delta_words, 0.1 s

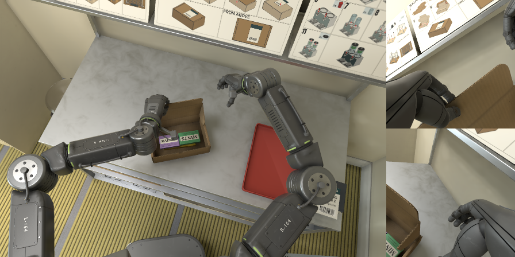R 125 818 468, -22 96 -16, -32 9 94, 62, tips 13 2 104, 18 77 106, 3 77 106, -11 77 102, -23 77 91. L -72 836 437, 23 87 45, 2 45 -89, 0, tips 14 -34 103, 18 -44 105, 2 -41 104, -10 -39 103, -23 -40 92. Base. Camera 1829, 2 92 39, 100 -2 0

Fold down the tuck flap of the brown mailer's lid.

R left 2 down 1 tipaway 0 close 1t500499500i500500500m500500500r500500500l500501500 L right 1 down 17 near 9 tipaway 12 tipleft 2t501473485i498518491m502508496r501504497 B500500500
